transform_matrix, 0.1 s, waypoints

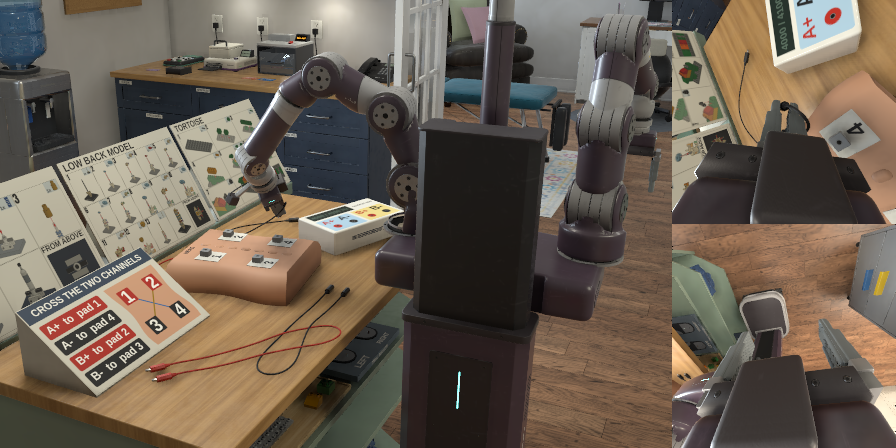R 344 -227 1054, 0 0 -100, 0 -100 0, 94. L 175 584 932, 65 5 -75, -58 -60 -55, 12. Base. Camera -1510 -311 1600, 86 37 -35, 40 -92 0
right matrix: 1.000 0.000 -0.001 0.344 0.000 -1.000 -0.001 -0.227 -0.001 0.001 -1.000 1.054; gripper: 0.094
left matrix: 0.481 -0.583 0.655 0.175 -0.799 -0.598 0.054 0.584 0.360 -0.550 -0.754 0.932; gripper: 0.012
base: 0.000 0.000 0.000

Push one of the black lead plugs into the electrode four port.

right matrix: 1.000 0.000 -0.001 0.345 0.000 -1.000 0.000 -0.227 -0.001 0.000 -1.000 1.054
left matrix: 0.615 -0.468 0.635 0.157 -0.639 -0.767 0.054 0.577 0.462 -0.439 -0.771 0.938; gripper: 0.000
